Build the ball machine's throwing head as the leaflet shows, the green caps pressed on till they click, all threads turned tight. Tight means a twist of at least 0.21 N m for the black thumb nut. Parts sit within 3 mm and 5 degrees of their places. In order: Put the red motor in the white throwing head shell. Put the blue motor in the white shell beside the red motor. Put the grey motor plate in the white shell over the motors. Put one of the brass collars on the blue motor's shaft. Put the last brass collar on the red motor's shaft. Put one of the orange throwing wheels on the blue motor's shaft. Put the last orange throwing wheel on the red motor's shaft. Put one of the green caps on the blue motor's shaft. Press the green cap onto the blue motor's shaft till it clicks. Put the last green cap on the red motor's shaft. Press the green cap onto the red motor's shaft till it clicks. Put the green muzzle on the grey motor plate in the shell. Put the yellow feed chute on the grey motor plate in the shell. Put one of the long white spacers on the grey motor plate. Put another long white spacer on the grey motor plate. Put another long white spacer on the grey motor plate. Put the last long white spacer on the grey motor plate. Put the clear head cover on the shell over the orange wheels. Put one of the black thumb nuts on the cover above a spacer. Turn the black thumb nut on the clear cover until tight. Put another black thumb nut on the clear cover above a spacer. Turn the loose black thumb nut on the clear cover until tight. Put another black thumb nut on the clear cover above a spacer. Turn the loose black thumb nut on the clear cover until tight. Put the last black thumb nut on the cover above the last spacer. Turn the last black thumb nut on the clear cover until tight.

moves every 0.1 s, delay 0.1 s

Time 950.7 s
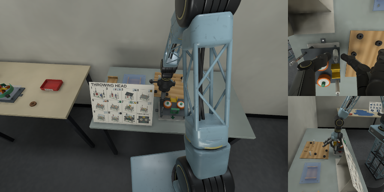C552 R541687406500600504518496598028t500473676i530624657m500525678r470623658e539520342

R500470503
R500467514
R500473532499500500500
R500486548
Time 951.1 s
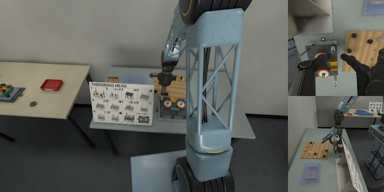C551 R540675410500600504518496598028t500473676i530625657m500525678r470623659e539515336

R501501556
R501511557499500500500
R501517557499500500500
R500520556
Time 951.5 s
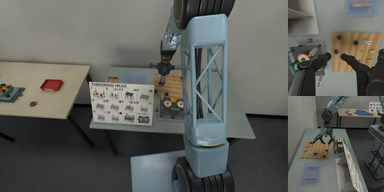C552 R541676433500600502518498598028t500473676i530624657m500525678r470623659e539524347

R500520555500500500500
R501520555
R501521556500500500500
R500520550
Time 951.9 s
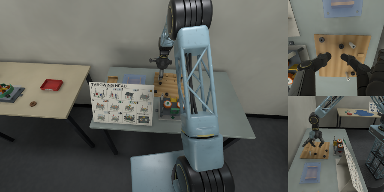C552 R542684456500600500518500598028t500473676i530624657m500525678r470623659e539540364

R500519541
R500517528
R500516517501500501500
R500513508
